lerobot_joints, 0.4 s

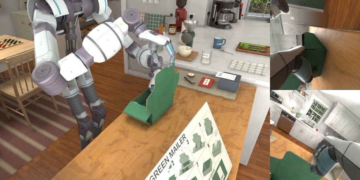R joints 69 42 -48 118 27 -92 57, 724 -172 318, 28 -5 -96, 95 -10 29, 35, tips 21 30 153, 30 86 154, 6 86 154. L joints 36 28 -42 104 51 -40 -77, 690 -37 36, 78 -18 -60, 17 98 -7, 3, tips 16 -48 150, 30 -71 152, 6 -72 154. Torso joints 552. Base. Camera 1046 -1023 725, -42 74 -52, 88 48 -2
{"right_j1.pos": 68.7, "right_j2.pos": 42.5, "right_j3.pos": -48.4, "right_j4.pos": 118.4, "right_j5.pos": 27.2, "right_j6.pos": -91.9, "right_j7.pos": 56.6, "right_grip.pos": 29, "right_thumb_x.pos": 21.2, "right_thumb_y.pos": 30.5, "right_thumb_z.pos": 152.9, "right_index_x.pos": 29.6, "right_index_y.pos": 85.6, "right_index_z.pos": 154.3, "right_middle_x.pos": 5.8, "right_middle_y.pos": 85.7, "right_middle_z.pos": 154.4, "left_j1.pos": 36.2, "left_j2.pos": 27.5, "left_j3.pos": -42.4, "left_j4.pos": 104.2, "left_j5.pos": 50.9, "left_j6.pos": -40.2, "left_j7.pos": -76.6, "left_grip.pos": 3, "left_thumb_x.pos": 15.7, "left_thumb_y.pos": -48.0, "left_thumb_z.pos": 150.1, "left_index_x.pos": 30.3, "left_index_y.pos": -71.4, "left_index_z.pos": 152.1, "left_middle_x.pos": 6.2, "left_middle_y.pos": -71.7, "left_middle_z.pos": 153.5, "t1.pos": 552.0, "forward.pos": 0.0, "left.pos": 0.0, "turn_left.pos": 0.0}

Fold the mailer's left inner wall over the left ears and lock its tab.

{"right_j1.pos": 67.7, "right_j2.pos": 42.6, "right_j3.pos": -48.7, "right_j4.pos": 118.2, "right_j5.pos": 26.3, "right_j6.pos": -90.9, "right_j7.pos": 56.8, "right_grip.pos": 22, "right_thumb_x.pos": 21.2, "right_thumb_y.pos": 34.5, "right_thumb_z.pos": 152.9, "right_index_x.pos": 29.6, "right_index_y.pos": 81.6, "right_index_z.pos": 154.3, "right_middle_x.pos": 5.8, "right_middle_y.pos": 80.7, "right_middle_z.pos": 154.4, "left_j1.pos": 35.7, "left_j2.pos": 27.8, "left_j3.pos": -42.8, "left_j4.pos": 103.6, "left_j5.pos": 51.3, "left_j6.pos": -38.0, "left_j7.pos": -78.7, "left_grip.pos": 0, "left_thumb_x.pos": 23.9, "left_thumb_y.pos": -70.6, "left_thumb_z.pos": 141.2, "left_index_x.pos": 29.7, "left_index_y.pos": -60.4, "left_index_z.pos": 147.9, "left_middle_x.pos": 6.4, "left_middle_y.pos": -62.5, "left_middle_z.pos": 149.5, "t1.pos": 551.3, "forward.pos": -0.1, "left.pos": -0.1, "turn_left.pos": 0.0}
